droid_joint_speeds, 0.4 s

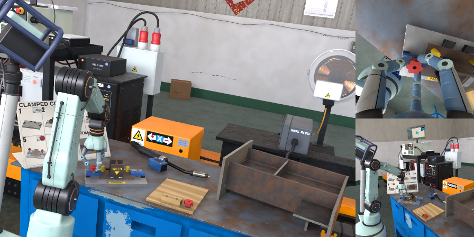R joints -15 -8 121 -3 56 87, 316 85 957, 0 0 -100, 34 -94 0, 29, tips 0 -22 146, 22 3 145, -16 17 146. Torso joints 155. Base. Camera -983 -718 1624, 91 32 -26, 36 -92 13

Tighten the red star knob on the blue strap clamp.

[0.01, 0.00, 0.00, 0.00, 0.00, 0.32, 0.90, 0.000, 0.000, 0.000, -0.004, 0.007, -0.002, -0.004, -0.009, -0.002, 0.000, 0.000, 0.000, 0.000]
